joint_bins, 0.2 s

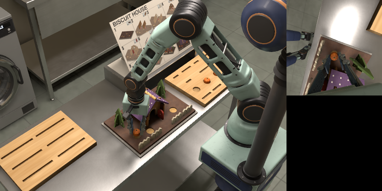R joints -32 36 -9 120 12 24 69, 407 167 63, 1 -1 -100, 82 57 0, 31. Torso joints 451. Base. Camera -288 825 1196, 50 -51 -70, -71 -71 0

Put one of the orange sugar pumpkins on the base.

129 130 129 128 128 127 127 52 128 128 128 128
